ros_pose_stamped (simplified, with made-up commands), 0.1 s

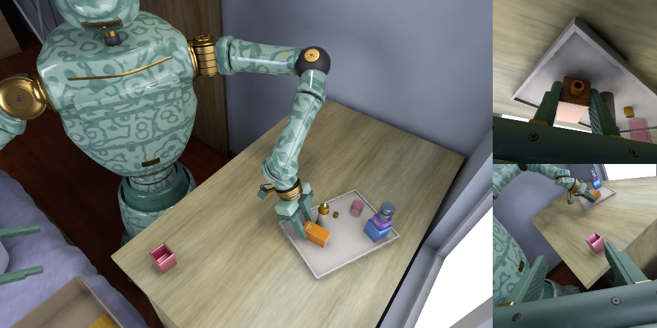R 474 -279 969, 0 96 -27, 96 -7 -26, 76. L 581 326 791, 44 23 -87, -47 88 0, 36. Base. Camera 951 -36 1542, -63 30 -71, 43 90 0
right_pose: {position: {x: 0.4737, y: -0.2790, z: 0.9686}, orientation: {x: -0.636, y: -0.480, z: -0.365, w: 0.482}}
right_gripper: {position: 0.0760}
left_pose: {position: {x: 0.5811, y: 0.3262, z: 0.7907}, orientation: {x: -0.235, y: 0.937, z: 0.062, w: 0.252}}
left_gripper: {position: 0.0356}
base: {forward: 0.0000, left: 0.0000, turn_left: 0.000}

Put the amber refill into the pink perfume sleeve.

left_pose: {position: {x: 0.5805, y: 0.3266, z: 0.7913}, orientation: {x: -0.236, y: 0.937, z: 0.063, w: 0.251}}
left_gripper: {position: 0.0014}
base: {forward: 0.0001, left: -0.0002, turn_left: 0.000}
